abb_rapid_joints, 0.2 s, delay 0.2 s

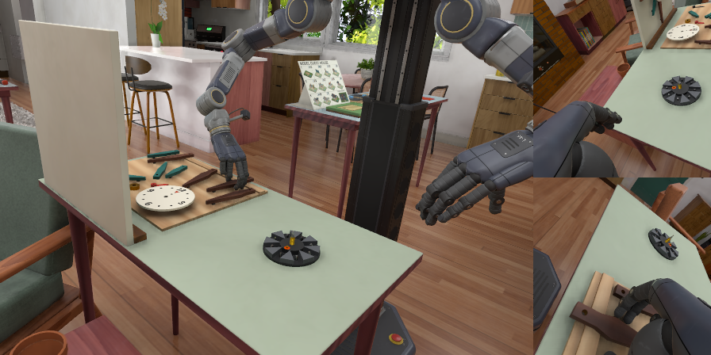R joints 87 65 -127 96 100 -44 -79, 317 -237 802, 0 0 -100, 20 98 0, 42, tips 15 18 124, 24 75 125, 6 75 125, -10 40 66, -22 39 60. L joints 85 59 -72 84 93 -86 -41, 419 370 984, -16 -20 -97, -77 64 0, 96, tips 15 12 123, 21 -106 124, 4 -106 125, -13 -107 122, -28 -104 102. Torso joints 644. Base. Camera 1006 496 1217, -70 -62 -37, -68 73 6
T_ROB_R: MoveAbsJ [86.8,65.0,-127.0,96.2,99.5,-43.7,-79.0], vmax, fine, tool0;
T_ROB_R: g_MoveTo 41.6;
T_ROB_R: Set_thumb [15.1,18.1,124.1];
T_ROB_R: Set_index [23.8,74.8,125.2];
T_ROB_R: Set_middle [6.4,74.7,125.1];
T_ROB_R: Set_ring [-9.8,39.8,65.9];
T_ROB_R: Set_little [-21.6,39.3,60.1];
T_ROB_L: MoveAbsJ [84.7,58.9,-71.6,84.4,92.7,-86.3,-41.1], vmax, fine, tool0;
T_ROB_L: g_MoveTo 96.0;
T_ROB_L: Set_thumb [15.1,12.0,123.1];
T_ROB_L: Set_index [21.1,-105.7,124.2];
T_ROB_L: Set_middle [4.0,-106.2,125.3];
T_ROB_L: Set_ring [-12.5,-106.9,121.5];
T_ROB_L: Set_little [-28.1,-104.4,102.2];
Set_torso [644.2];
Set_base [0.0,0.0,0.0];

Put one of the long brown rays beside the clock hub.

T_ROB_R: MoveAbsJ [86.9,65.3,-127.0,96.7,99.2,-43.7,-78.5], vmax, fine, tool0;
T_ROB_R: g_MoveTo 27.1;
T_ROB_R: Set_thumb [15.2,25.0,124.1];
T_ROB_R: Set_index [23.7,66.4,125.2];
T_ROB_R: Set_middle [6.4,66.3,125.1];
T_ROB_R: Set_ring [-9.8,39.9,65.8];
T_ROB_R: Set_little [-21.4,39.3,60.2];
T_ROB_L: MoveAbsJ [84.7,59.0,-71.5,84.5,92.8,-86.3,-41.0], vmax, fine, tool0;
